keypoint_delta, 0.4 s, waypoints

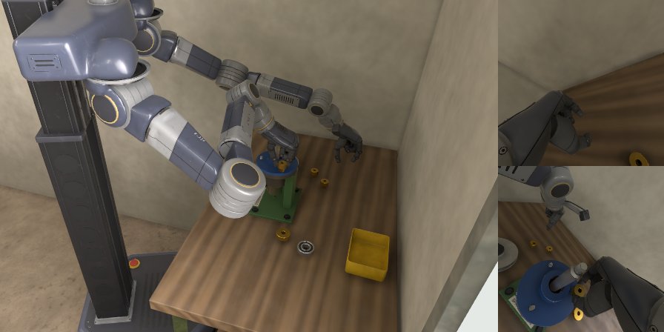R 110 634 908, 0 100 -1, 100 0 0, 9, tips 15 30 124, 15 62 126, 6 45 63, -10 42 57, -22 41 51. L 346 743 1091, 0 100 0, -99 0 -12, 21, tips 15 -21 124, 15 -73 126, 6 -43 74, -10 -40 66, -21 -39 59. Base. Camera 821, 1 58 81, 100 -2 0

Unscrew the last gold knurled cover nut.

R499499500510499494491499505t505532486i506467483m500500500r500500500l500500500 L499500500497499499505499500t500501500i500500500m500499500r500500500l500500500 B500500500
